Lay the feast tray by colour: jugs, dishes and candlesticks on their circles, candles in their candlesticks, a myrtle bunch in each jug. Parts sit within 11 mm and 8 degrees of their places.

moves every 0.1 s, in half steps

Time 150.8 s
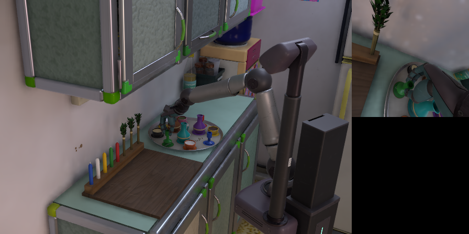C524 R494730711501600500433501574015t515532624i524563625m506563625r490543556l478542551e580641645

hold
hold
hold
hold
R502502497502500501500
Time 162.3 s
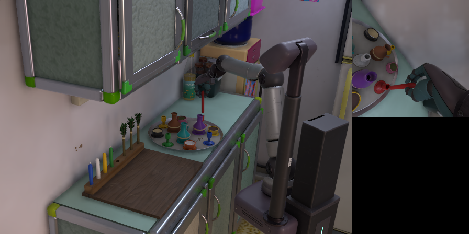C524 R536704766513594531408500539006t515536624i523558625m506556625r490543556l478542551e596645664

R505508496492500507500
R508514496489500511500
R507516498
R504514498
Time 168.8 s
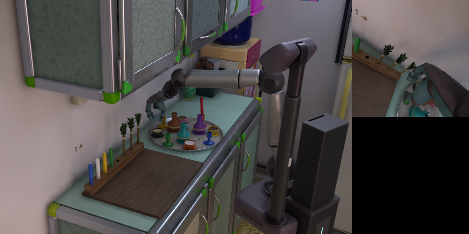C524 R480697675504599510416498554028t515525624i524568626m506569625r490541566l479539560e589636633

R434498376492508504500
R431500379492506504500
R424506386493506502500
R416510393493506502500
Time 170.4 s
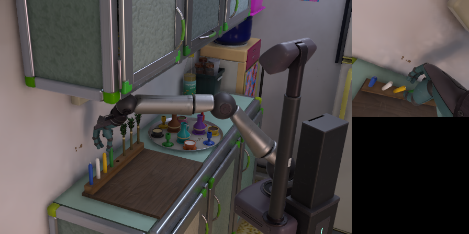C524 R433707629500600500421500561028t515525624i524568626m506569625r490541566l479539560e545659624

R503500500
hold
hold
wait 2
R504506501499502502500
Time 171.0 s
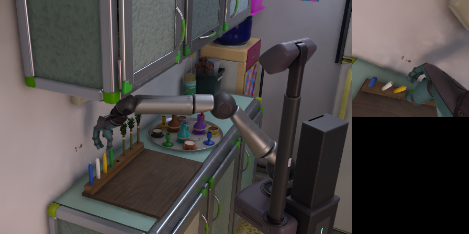C524 R433708629500600500421500561028t515525624i524568626m506569625r490541566l479539560e545659624

R506518502
R506534502
R504544501
R503546500
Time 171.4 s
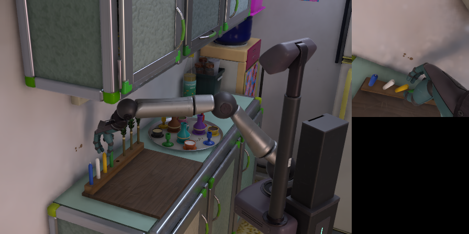C524 R434713629500600500422500562028t515525624i524568626m506569625r490541566l479539560e546658625

R504542498t500504500i500496500m500497500
R504532498t500505500i500495500m500496500
R503520500t500505500i500495500m500495500
Rt500505500i500494500m500495500
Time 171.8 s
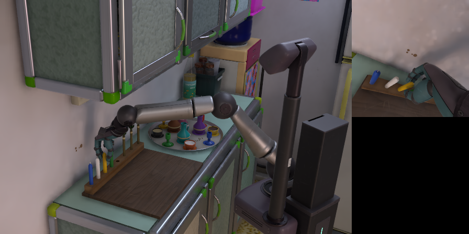C524 R434719629500600499422500562019t515530624i524563626m506564625r490541566l479539560e546659624

R503502500t500504500i500494500m500495500
Rt500504500i500494500m500495500
Rt500505500i500494500m500495500
Rt500505500i500494500m500495500
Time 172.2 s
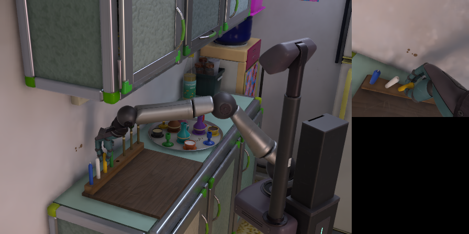C524 R434719629500600499422500562009t515534625i524557626m506558625r490541566l479539560e546659624

Rt501500500i500499499m500495500
Rt501504499i499497499m500499500
Rt501511497i499494498m500497498r500500499l500501498
Rt501515495i499492497m500496497r500500497l501500497
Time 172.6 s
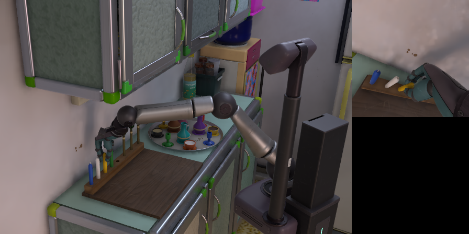C524 R434719629500600500422500562007t515534625i524556626m506557625r490541565l479539559e546659624

hold
Rt502514495i498492497m500494497r500500497l501500497
Rt502514496r500500497
Rl500500497
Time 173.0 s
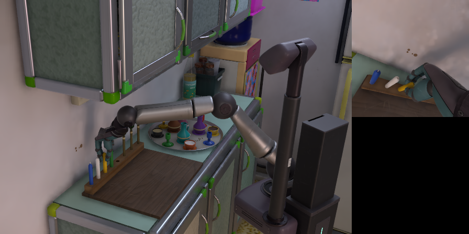C524 R434719629500600500422500562006t514535624i524556626m507557625r490540561l479539556e546659624

Rt502515495i498491497r500500497l500500498
Rl500500498
Rr500501497l500501498
R503492500
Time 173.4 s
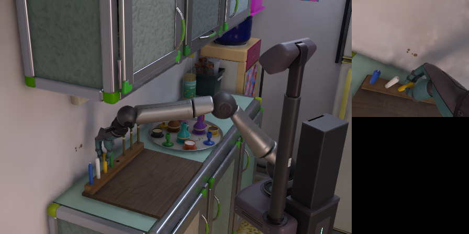C524 R434719629500600500422500562006t514536624i525555626m507557625r490541558l479540553e546659624

R503480500
R503462500m499493497r500501498l500501499
R504436501t502516495i497491497
R510420503l500501499
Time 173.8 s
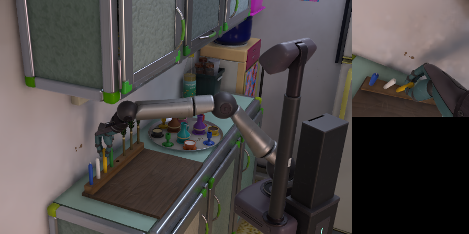C524 R434712629500600500422500562005t514536624i525555626m506557625r490542556l478541552e546658624

R525414507r499501499l500501499
R547420518t502517494
R574430539500502500500
R592442561500504500500i497490496m499492497r500501500
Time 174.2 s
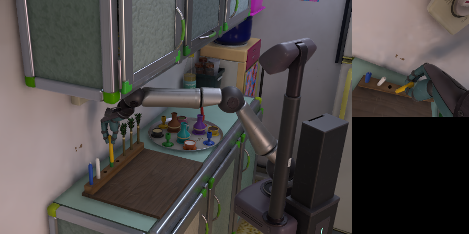C524 R441700633500600500422500563005t514536624i524555626m506557625r490542556l478542551e552653626

R599456581500506500500t503517494
R598470595500506500500t503518494
R594482607500508500500m500492496
R589488614500508500500
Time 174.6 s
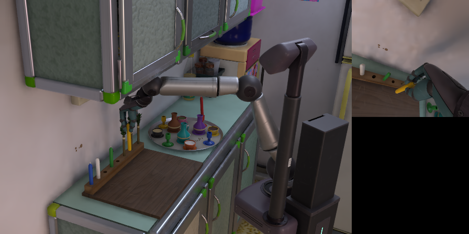C524 R457695649499600499424500565005t514536624i524555626m506557625r490543556l478542551e568643630

R583494619500508500500
R575496623501508498500
R567500627501508498500
R559502631500508500500
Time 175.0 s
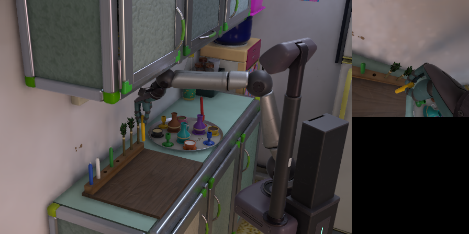C524 R469695669500600500428500569005t514536625i524555626m506557625r490543556l478542551e578639633

R553504634500510500500
R547506636500510500500
R541506637500510500500
R534508640500508500500
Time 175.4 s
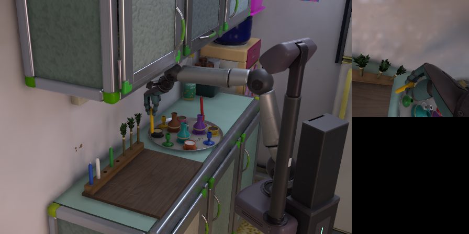C524 R477696692500600499431500573005t514536625i524555626m506557625r490543556l478542551e580640638

R531510640502508501500
R529512640502508501500
R529514640502508501500
R526514641500508500500
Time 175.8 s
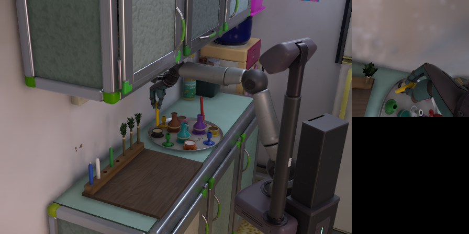C524 R481698716500600500435500576005t514536625i524555626m506557625r490543556l478542551e577643647

R526516641500508500500
R524516639500508500500
R527516639502508501500
R526514633502506501500
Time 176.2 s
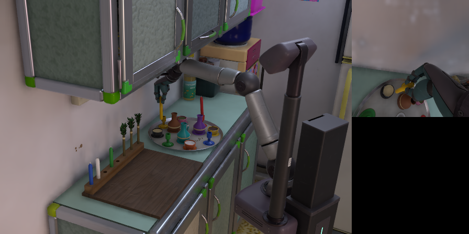C524 R485701740500600499438500579005t514536625i524555626m506557625r490543556l478542551e572650659

R523514621502506501500
R519514603
R515512579
R513508555
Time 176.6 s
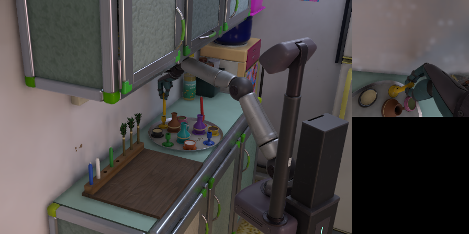C524 R488704755500600499440500580005t514536625i524555626m506557625r490543556l478542551e568660671

R508504532
R505502516
hold
hold
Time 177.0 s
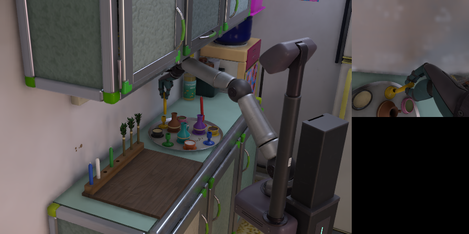C524 R489704760500600500440500580005t514536625i524555626m506557625r490543556l478542551e567663674

R503500500
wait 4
R501500498
R500506497499502504500
R497512498501502506500
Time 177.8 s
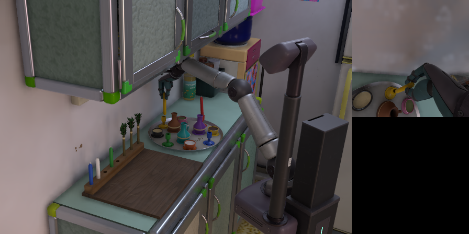C524 R488705760499600500440499580005t514536625i524555626m506557625r490543556l478542551e568663674

R500514497501500506500
R501514498
R501514498
R503512500
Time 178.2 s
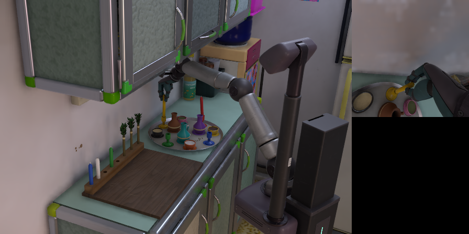C524 R488708760497600500440498580005t514536625i524555626m506557625r490543556l478542551e569662674

R503508500
R503504500
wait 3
R503504500t504524491i497487495m500489495
R503514500t504528487i497485493m499487493
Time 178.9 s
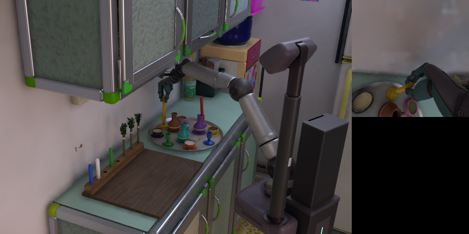C524 R488709760497600500440498580005t514536625i524555626m506557625r490543556l478542551e569662674

R503524500
R504534498t504528487
R502544497t505527488i496486494
R502550497
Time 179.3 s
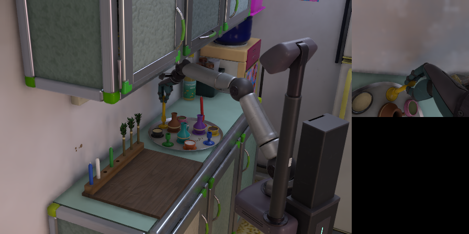C524 R488710760496600501440496580001t513540623i525553625m504558625r490543556l478542551e569661674

R501552498
R501550498
R502532497t504517492i495488495
R501510496
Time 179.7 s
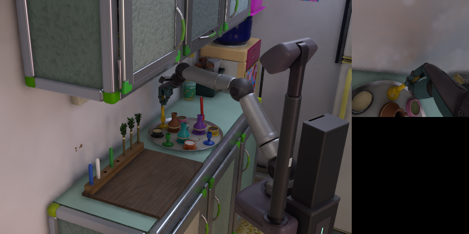C524 R488715760496600501440497580000t514551619i524549624m504554623r490543556l478542551e569662674

R501482496t503510495i497493496m501491495
R502478497t503499500i499501499m501498498r500499502l500499501
R502480497t501483504i501512501m501509501r500498506l501498505
R504486498t501475505i501515502m501514502l501498508
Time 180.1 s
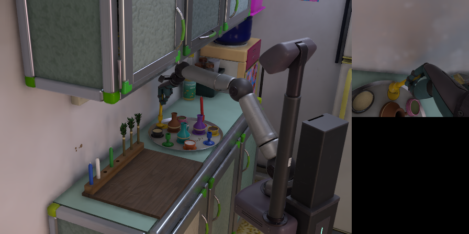C524 R488713760497600500440498580000t514549619i524552623m504557624r490542558l478541552e569661674

R503490500i501517502m501513502
Ri501516501m502509501r500500502
Rt500495501i499514501m502505500r500500502
Ri498511501m503501500r500500502l500500501
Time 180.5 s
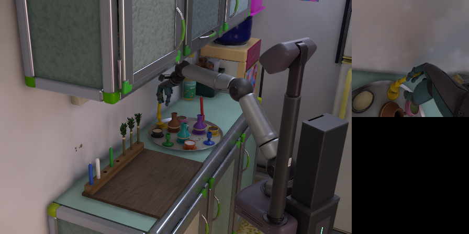C524 R488712760497600500440498580029t515526624i526567625m504574626r490541563l479540559e569661674

Ri497509501m503498500r500500502
Rm503495500r500500502
Ri496507500m503493499
R502498497m504491499r500499501
R502498491502500501500i496506501m504489498r500499501
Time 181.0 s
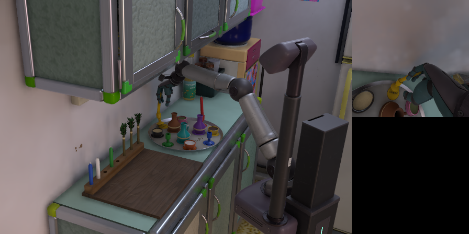C524 R488713760497600500440498580032t515525625i525569625m504576626r490541565l478539559e569661674

R504498488503500500500m504488498
R505498486504500498500i496506501m504487498
R508500486507500498500i495506501m504486498
R508502486507500498500m504486497
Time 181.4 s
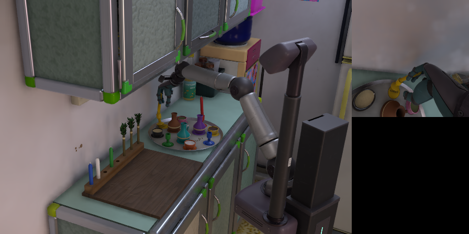C524 R488713758498600502440498580031t515525625i525568626m505574626r490540566l478539559e569659672

R509502484507500498500m504485497
R508502486507500498500i495507500m504485496
R508504486505500496500i495508500m504484496
R508502486505500496500i495509500m503483496
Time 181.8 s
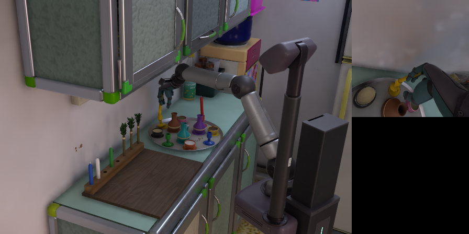C524 R490714756500600506440495580029t515525625i524566625m505573626r490540566l478539559e570656668

R509504489505500496500m503482495
R507502490i495511501
R506504495504500498500i495512501m503481495
Ri495513501m503481494
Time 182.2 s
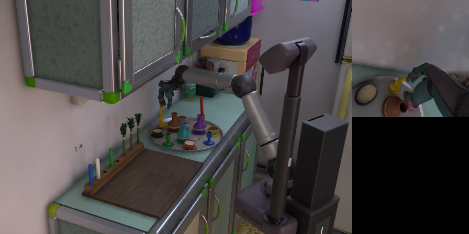C524 R490714754501600508440494580028t515525625i524565625m505572626r490540566l478539559e570655666

R504502498i494513501
Ri494514501m503480494
Rm503479494
Ri494515501m503479493
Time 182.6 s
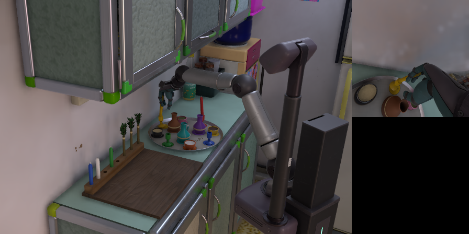C524 R491714754502600509440494580028t515525625i524565625m505572626r490540566l478539559e570655666

Rm503478493
Ri493516501
Rm501478493
Ri494519501
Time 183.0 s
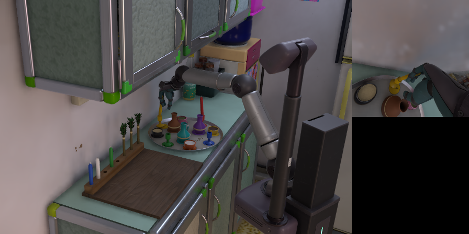C524 R491714754502600509440494580027t515525625i523564625m507571626r490540566l478539559e570655666

Rm501477492
Ri494520501
Ri494521501m500476492
R504498498i494522500m500476491
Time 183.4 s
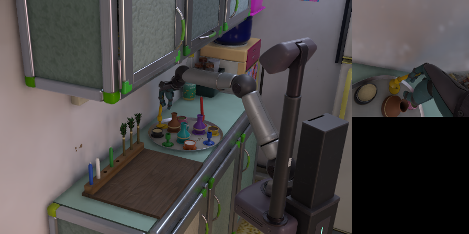C524 R491714754502600509440494580027t515525625i523564625m507571626r490540566l478539559e570655666

R505498496i495523500m500475491
R508496496
R508494496i495525501m500475491
hold
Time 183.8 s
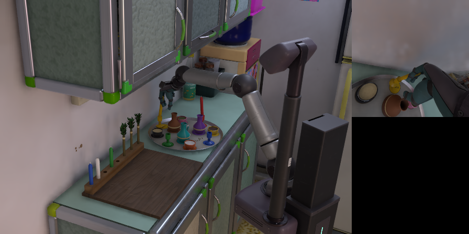C524 R491715754502600509440494580027t515525625i523564624m507571625r490540566l478539559e571654665

R504492498i495527501m500474491
Ri494527500m500474490
Ri494527500m499473490
Ri494528500
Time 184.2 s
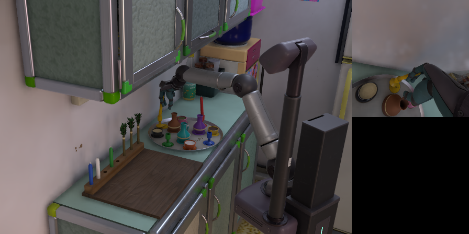C524 R492714753502600508440495580028t515525625i524565625m506571626r490540566l478539559e571654665

hold
Ri493527499m501475490
hold
R503498500i492500499m501497499
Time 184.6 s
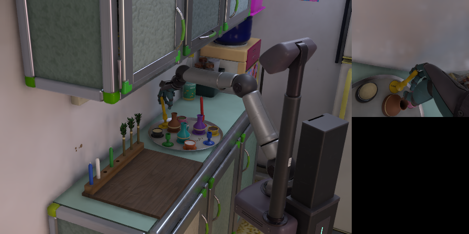C524 R491714753502600508440494580028t515525625i519594625m505544615r490540566l478539559e571654665

Ri502485501m503511506
Ri506481502m502518509
Ri505481501m501518508
Ri502485500m500516505
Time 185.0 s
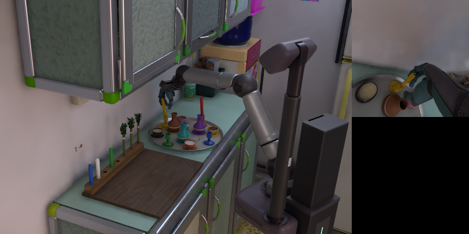C524 R492714753502600509440494580027t515525625i523577626m508559623r490540566l478539559e571654665

Rm500510502
Rm499506501
hold
hold
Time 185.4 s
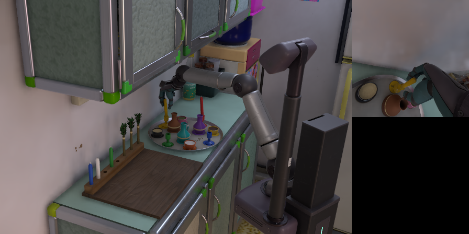C524 R492714753502600509440494580028t515525625i524569626m507568625r490540566l478539559e571654665

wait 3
R502498501
R500496503501500498500
R498494506
R497494508501500496500
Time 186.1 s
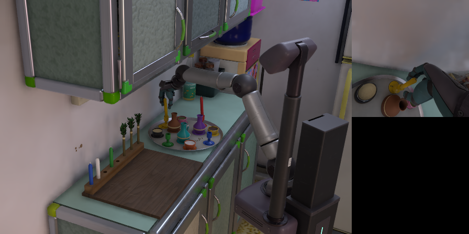C524 R491713754503600509440494580029t515525625i524569626m506569625r490540566l478539559e570654665

R497494508501502496500i500499500
R496492509502502494500
R496492509502500494500
R496490512502500494500
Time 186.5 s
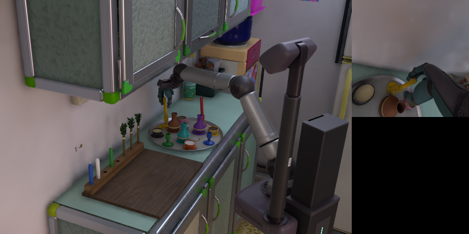C524 R490712756506599510440496580028t515525625i524568626m506569625r490540566l478539559e568656667

R496492512502500494500
R496494512
R494492511501500496500
R496492509501500496500
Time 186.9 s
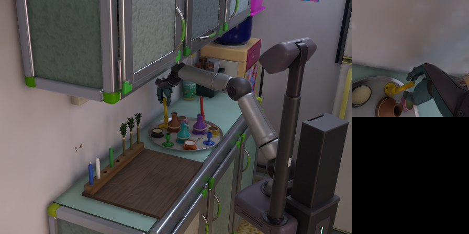C524 R489711758509599510440497580028t515525625i524568626m506569625r490540566l478539559e566659668

R496494509502500494500
R497494508
R498494506501500496500
hold
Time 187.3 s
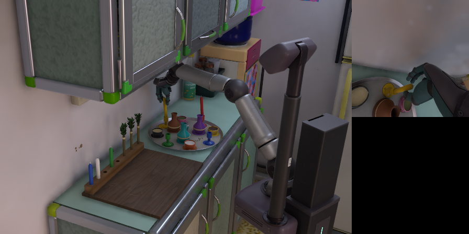C524 R488711759512599511440498580028t515525625i524568626m506569625r490540566l478539559e563662670

R502496501
hold
hold
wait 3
R505498494500500503500
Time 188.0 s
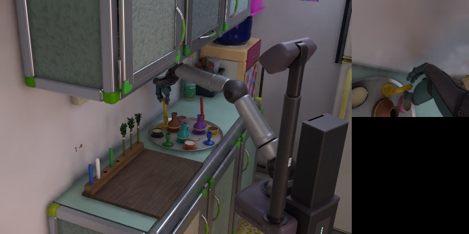C524 R488710760512599511440499580028t515525625i524568626m506569625r490540566l478539559e563662670

R506498489501500506500
R505498486
R506498489501500506500t500506500i500494500m500495500
R504500491
